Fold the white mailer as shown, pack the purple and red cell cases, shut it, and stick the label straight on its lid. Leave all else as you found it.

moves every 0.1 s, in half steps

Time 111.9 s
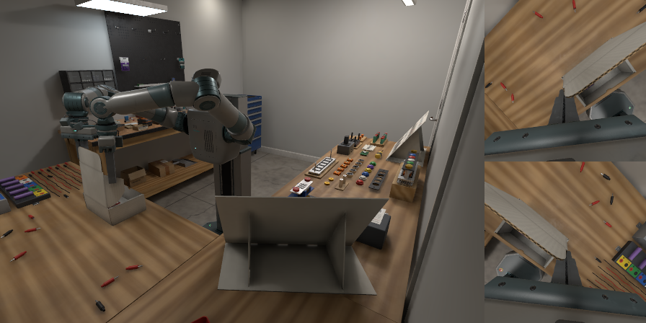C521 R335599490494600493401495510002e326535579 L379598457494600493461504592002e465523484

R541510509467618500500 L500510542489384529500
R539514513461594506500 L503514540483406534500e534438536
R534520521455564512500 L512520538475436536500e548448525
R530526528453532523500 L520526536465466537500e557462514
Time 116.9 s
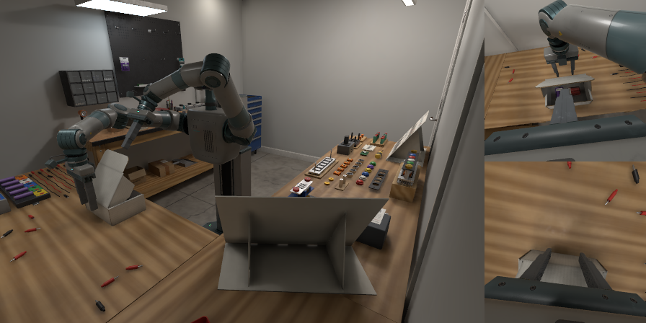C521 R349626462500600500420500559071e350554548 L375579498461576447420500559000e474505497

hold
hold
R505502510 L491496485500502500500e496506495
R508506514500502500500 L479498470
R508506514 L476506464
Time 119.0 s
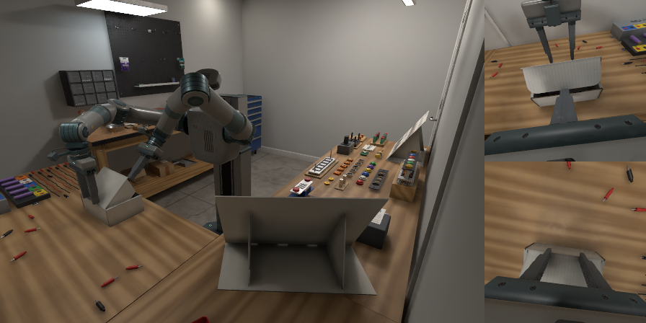C521 R351620465500600499420500560071e349550550 L374615496455566440420500560000e455520492

R534458547e483450532 L482510477510500492500
R535462550 L486504482509500494500
R536470548 L490502486508500495500
R530486540 L496506495
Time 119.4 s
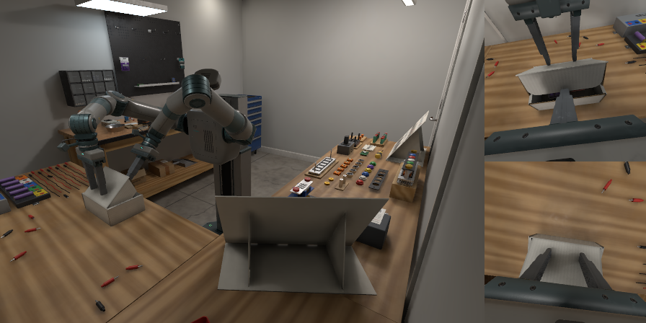C521 R355615471500600499420500560071e345541557 L372616493457570443420500560000e457522490

R520504529 L500514500
R513516520 L502516504
R509524515 L504514505
R509524512 L505510508
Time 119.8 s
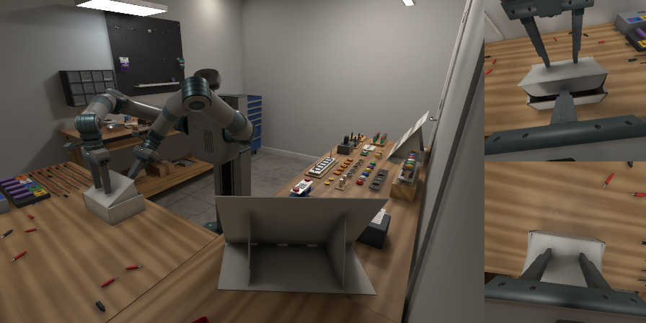C521 R358616475500600499420500560071e343539559 L372619493458571444420500560000e456524489

R507524511 L508508510
R506524509 L509504512
R505526508 L510498514e495496504
R505528508 L520488529e497486512
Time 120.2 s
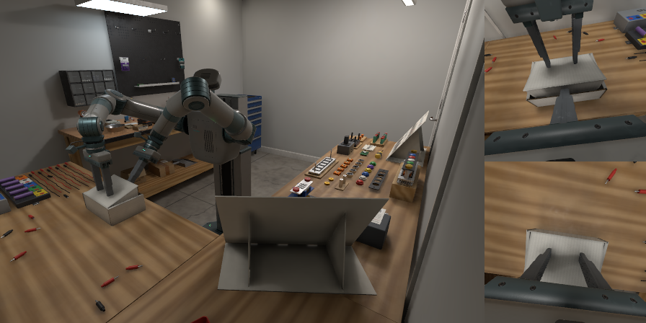C521 R359619476500600499420500560071e343540559 L374620495458571444420500560000e456524489

R503528507 L533474537495504497500e503468521
R502530504 L551438527480516478500e523434543
R501526503 L572402502462532455510e552400561
R499524502 L598386455445548433508e589388562
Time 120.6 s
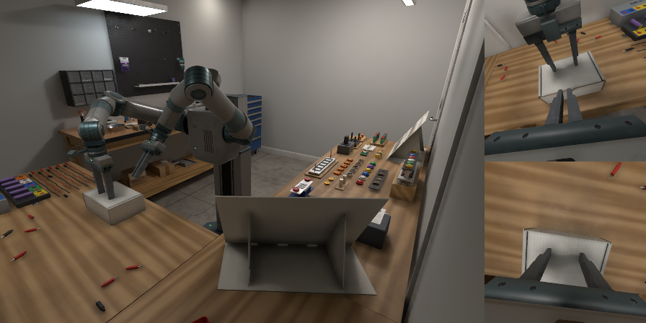C521 R359623476500600500420500560071e342541559 L382610498461569440428517567008e459515494

R498520499 L620392412436558418500e616398549
R498518499 L638414374431562410506e631430520
R498514499 L646434353428564408513e644476477
R498494499 L646452341426566407500e655518443
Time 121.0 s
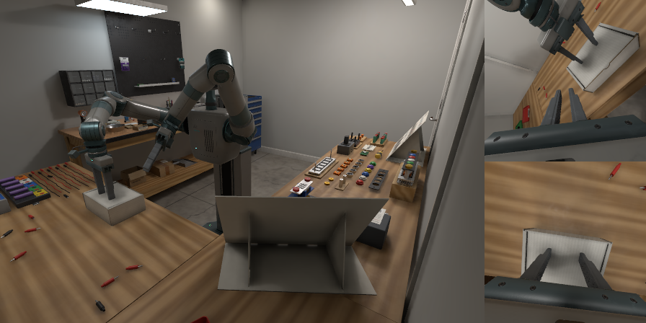C521 R359623476500600499420500560071e342542559 L403596479469560427473568568019e478502499

R498468503 L643464339427564410507e665536435
R497434524 L633474347440554423500e680568423
R497406554500500500494 L620478367452540442505e688600417
R496400601 L599484394470524465500e678622418
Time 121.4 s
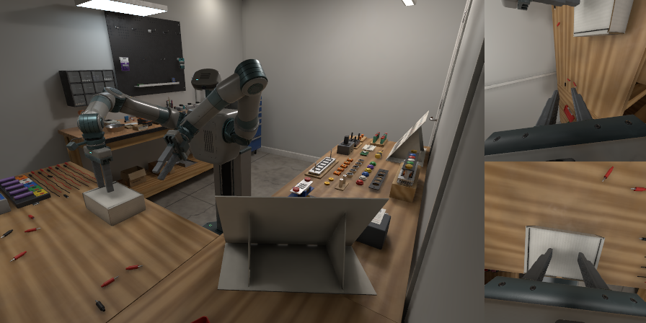C521 R359614480500600500420500560065e341537562 L423592455468548418522588543031e507510488

R494412638500498500494 L578490417e649622435
R491430662 L547494447e594588459
R489446677501498498494 L524496473e546550479
R489458684 Le512520491
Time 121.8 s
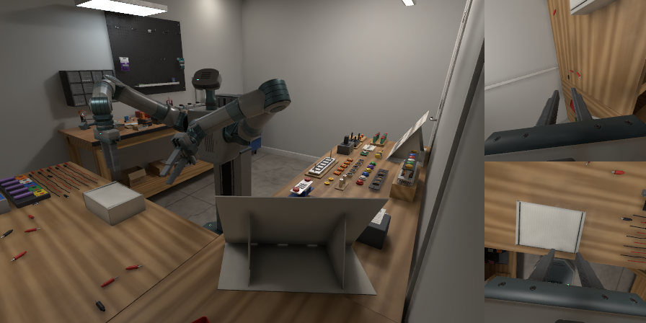C521 R358603504499600499419500559053e331524582 L431592446467546417527588538031e527525480

R490466687503500499493 L500498500498498499503
R493472686
R493476682503498499494
R492482672e457492648 L501498503500500500500
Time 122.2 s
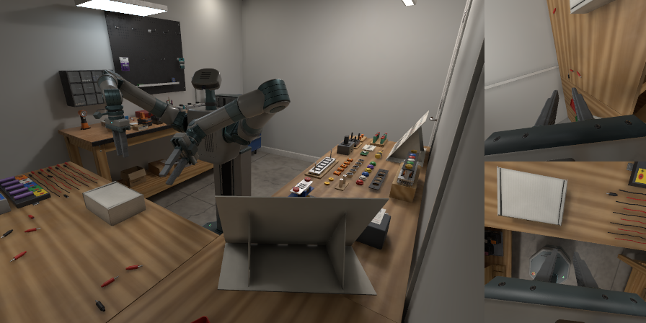C521 R356598533499600499419500559040e322519607 L431592446468546417527588538034e527526479

R493484656501498498495
R495488629
R497492599503500499497
R499496563
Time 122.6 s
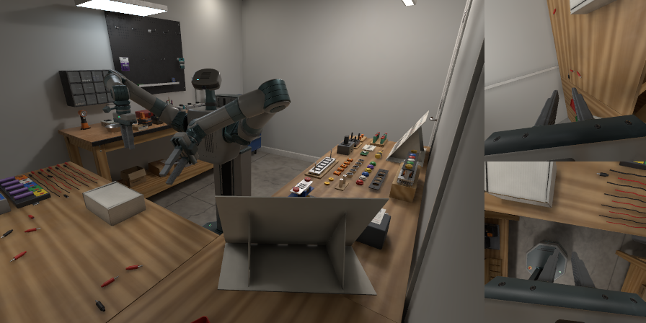C521 R355597553500600499419500558032e317519627 L431591446468546417528588538034e527526480

hold
hold
hold
hold
hold
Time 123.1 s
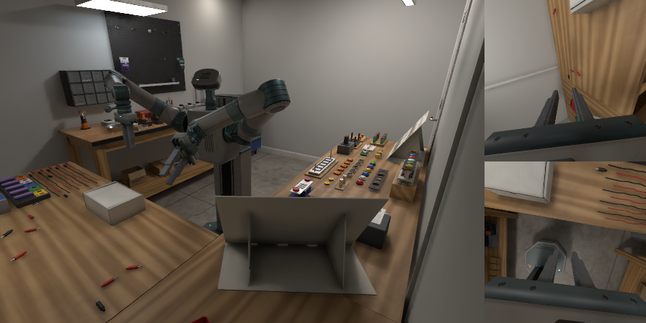C521 R355597555500600500419500559032e316519630 L431592446468546417528588538034e527526480

B500500502
B500500510
B500500522
B500500535
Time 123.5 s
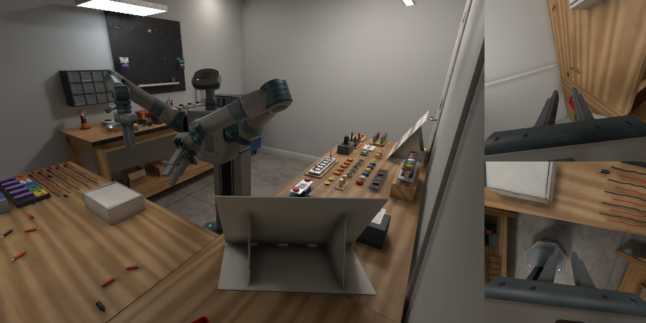C521 R357597552500600500417500556032e316519626 L436592446470546416527588539034e530526481

B500500546
B500500556
B500500564
B500500571
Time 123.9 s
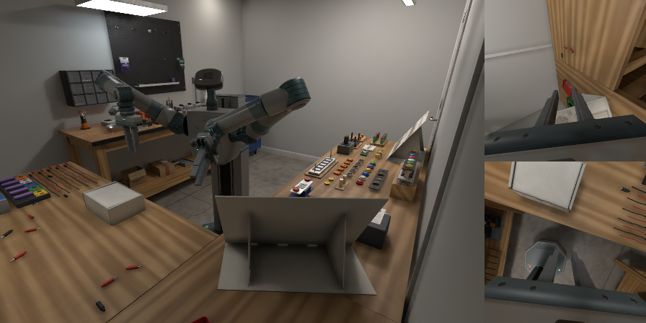C521 R368597537500600500410500543032e316519604 L462592443483546413520588542034e550526493

R501498503 B500500577
B500500582
B500500584
B500500583
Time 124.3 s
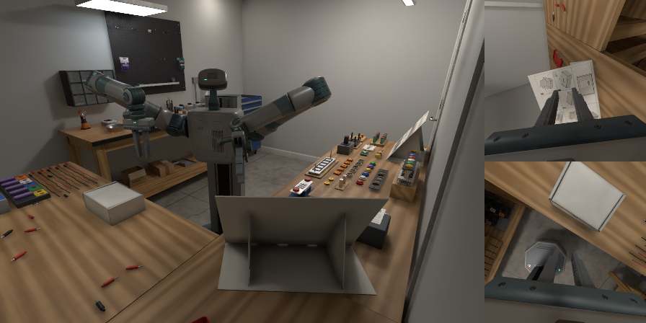C521 R385597520500600500403500525032e323519571 L496592447501546411512588546034e576526516

B500500581
B500500578
B500500573
B500500565
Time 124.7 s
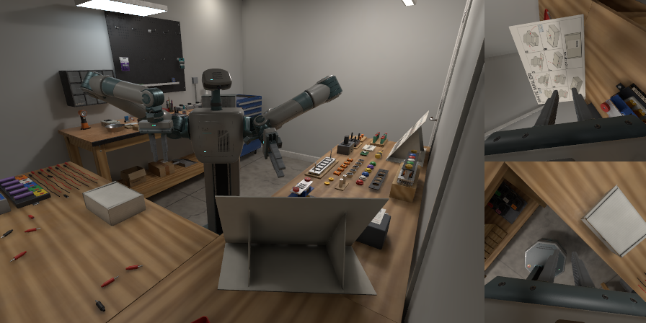C521 R412597504500600500400500500032e336519542 L538592461523546414500588547034e595526544

B500500556
B500500547
B500500536
B500500524
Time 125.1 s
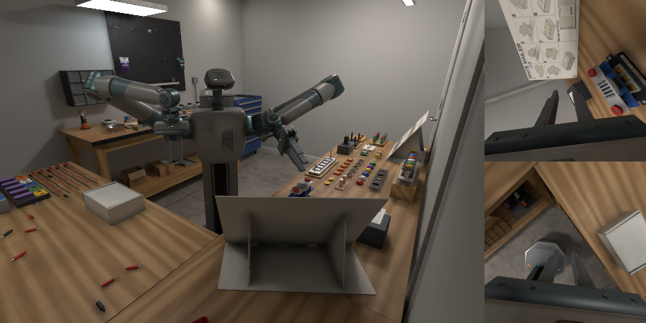C521 R428597498500600500401500486032e348519525 L559592473534546418493588546034e604526563

B500500511
hold
hold
hold
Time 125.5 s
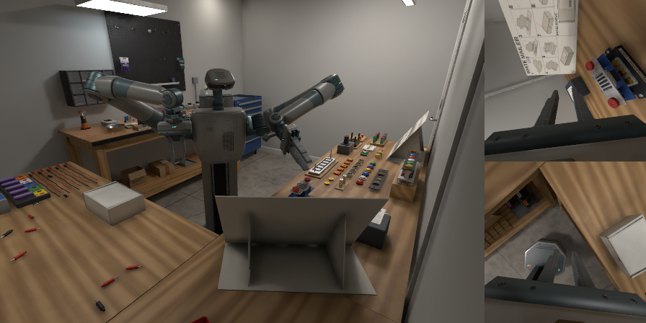C521 R430597498500600500401500484032e350519523 L561592475536546419492588546034e605526566

hold
hold
L524498503500510500500e546548536
L547498504500520500500e589596577
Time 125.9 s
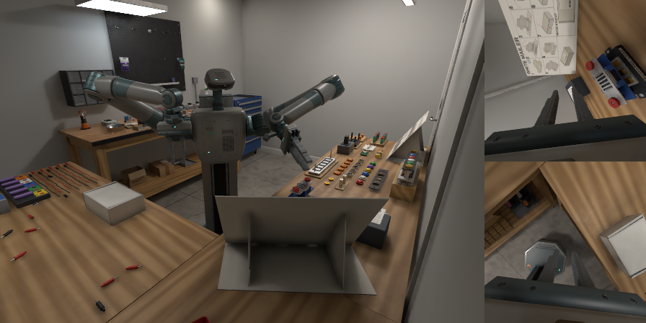C521 R430597498500600500401500484032e350519523 L562592475535546418494588547034e606527567

L578498504500530500500e619638623
L594498504500534500500e612642650
L604498503498538499500e593640664
L607500503500542500500e569636661
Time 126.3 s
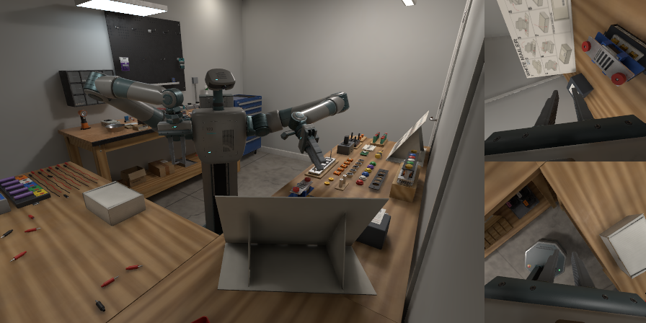C521 R430597498500600500401500484032e349519523 L577592475519547414502588548034e623548588

L610500500500544500500e551630649
L607502498499544502500e533622624
L602502495497542501500e519608590
L596502494497540501500e510584563
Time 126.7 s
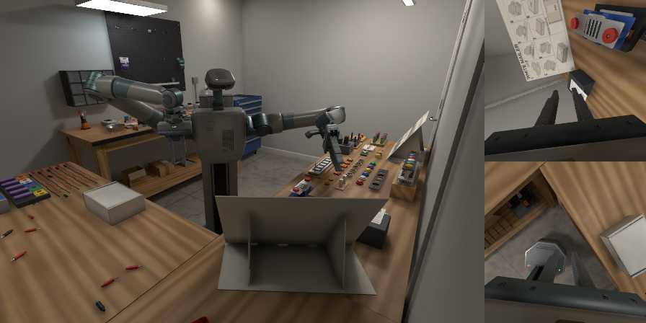C521 R430597498500600500401500484032e349519523 L594593474498547412512588546034e630568609

L592502492497538498500e506560536
L589506489498538499500e503536521
L587510488498536499500e502518501
L585512485498536499500e502504485
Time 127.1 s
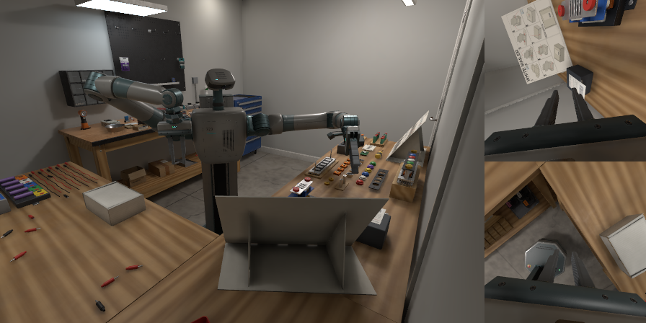C521 R430597498500600500401500484032e349519523 L609595473480547414521588543034e631576614

L582520474497532501500e501492461
L578532459498528499500
L557540450498520499500
L532542449
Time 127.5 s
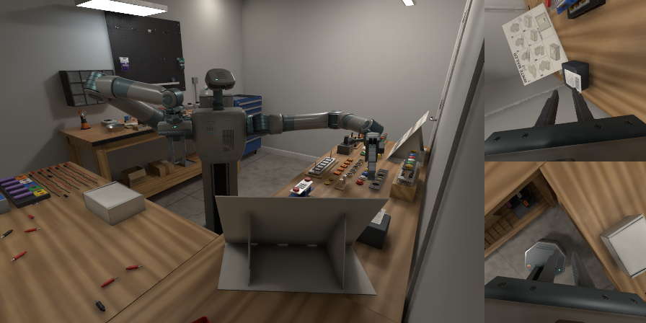C521 R430597498500600500401500484032e349519523 L621600466467546418527588539034e631574607

L510532461
L501516479498500499500
hold
hold
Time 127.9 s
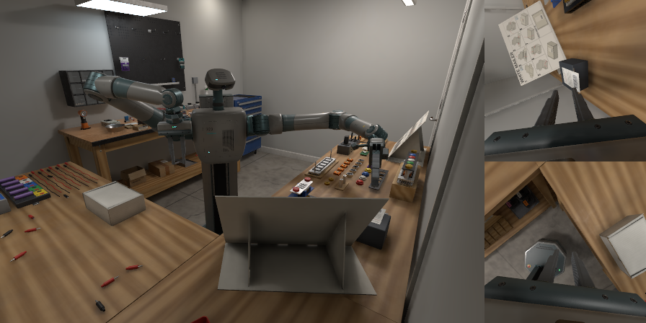C521 R430597498500600500401500484032e349519523 L622604462466546418528588538034e631573602

hold
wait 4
L496494502
hold
hold
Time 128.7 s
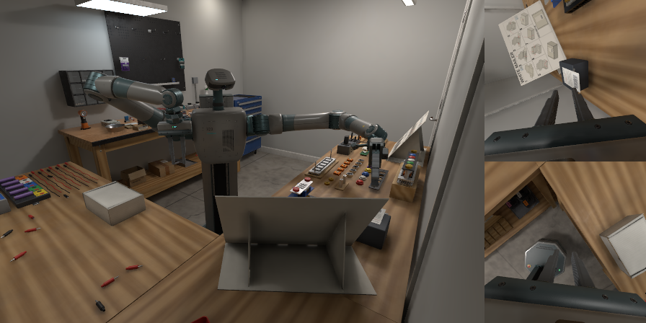C521 R430597498500600500401500484032e349519523 L622603462467546418528588538034e631573602

L497496501
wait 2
L495522497
L492548490
L487576475
